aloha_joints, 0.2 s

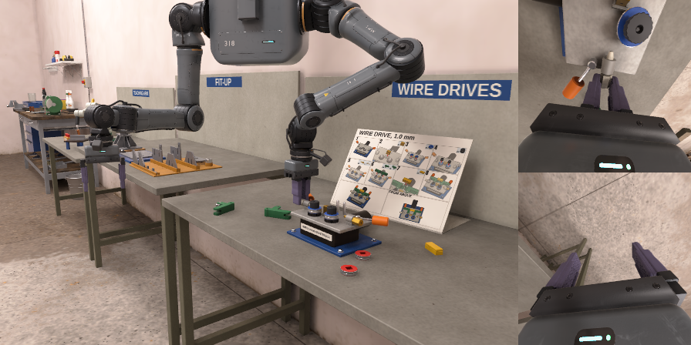R joints -2 0 17 102 10 -98 113, 407 -367 137, 4 1 -100, 65 -76 2, 94. L joints 51 48 -103 115 -58 -41 20, 250 206 93, 0 -1 -100, 79 -62 1, 19. Torso joints 633. Base. Camera 1463 452 442, -93 -29 -21, -29 96 -1
[0.888, 0.843, -1.802, 2.013, -1.012, -0.708, 0.350, 0.20, -0.035, -0.006, 0.289, 1.775, 0.176, -1.708, 1.966, 1.00, 0.633, 0.000, 0.000, 0.000]

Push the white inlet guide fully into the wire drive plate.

[0.891, 0.856, -1.800, 2.011, -1.006, -0.698, 0.332, 0.00, -0.035, -0.006, 0.288, 1.775, 0.176, -1.708, 1.967, 1.00, 0.633, 0.000, 0.000, 0.000]
